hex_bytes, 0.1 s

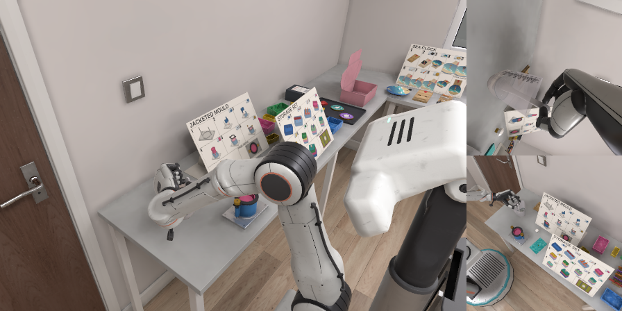R -160 733 921, 52 34 78, -83 0 56, 0, tips 24 50 155, 26 80 157, 9 64 89, -14 61 80, -32 60 72. Base. Camera 879, 0 56 83, 100 -1 0

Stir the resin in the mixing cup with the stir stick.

800800800800800800FFF800800800800800800800800800800800800800800800800800800
